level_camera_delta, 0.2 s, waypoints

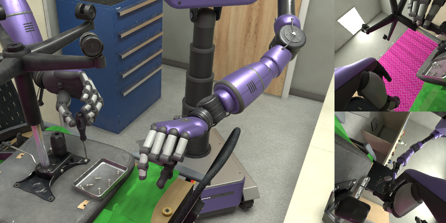R -284 690 1073, 27 21 -94, 96 -6 26, 26, tips 27 56 218, 36 108 220, 7 108 219, -21 102 213, -48 106 191. L -25 760 866, -33 66 -68, 53 72 44, 45, tips 27 -33 218, 27 -132 220, 11 -76 130, -17 -71 116, -37 -68 104. Camera 1605, 1 52 86, 100 -2 0

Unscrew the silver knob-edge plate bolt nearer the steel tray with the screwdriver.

R503499503500524500485t503528491i499482494m500491496 L500500500t500500500i500501500m500500500r500499500l500499500
